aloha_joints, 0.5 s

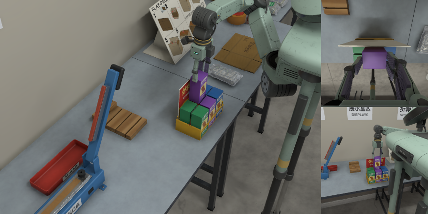R joints 50 116 -57 124 -50 99 86, 505 125 1045, 0 0 -100, -1 -100 0, 59. Torso joints 617. Base. Camera -64 1349 2098, 38 -63 -68, -85 -53 1
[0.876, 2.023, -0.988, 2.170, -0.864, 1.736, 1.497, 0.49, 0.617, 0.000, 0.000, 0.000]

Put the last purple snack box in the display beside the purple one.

[0.884, 1.966, -1.109, 2.289, -0.974, 1.624, 1.521, 0.48, 0.617, 0.000, 0.000, 0.000]
